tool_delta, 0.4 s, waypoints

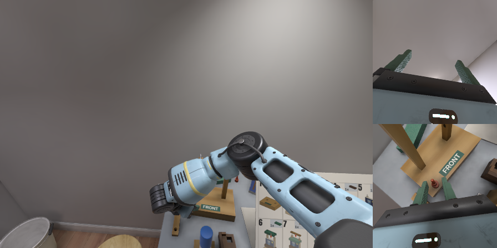R 27 597 425, 52 74 43, 65 -1 -76, 34. L -553 -121 388, -26 2 97, -91 33 -25, 110. Base. Camera 655, 0 46 89, 100 0 0

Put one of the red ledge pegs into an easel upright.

R499500498500551501500 L500501500 B500500500
